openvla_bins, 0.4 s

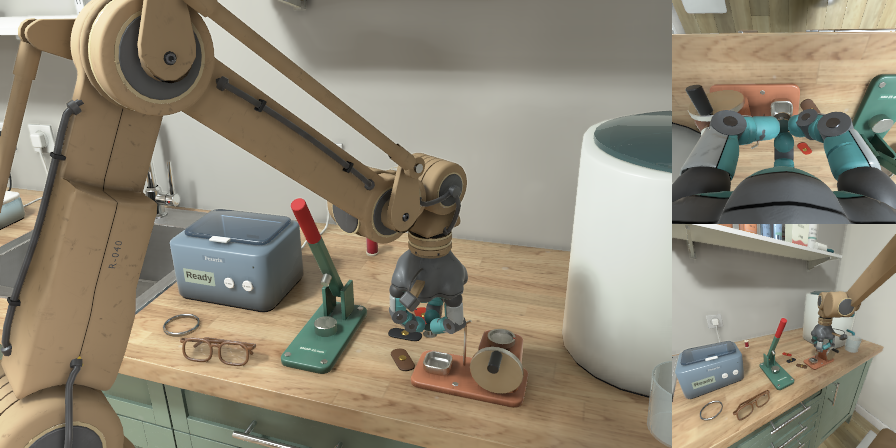R 137 144 915, 5 91 41, -60 -30 74, 12, tips 0 -16 109, 14 8 112, -14 8 112. Camera 630, -6 -91 -41

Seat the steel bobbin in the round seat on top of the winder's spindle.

188 113 120 128 128 128 0 128 128 128 129 128 128 128 127 127
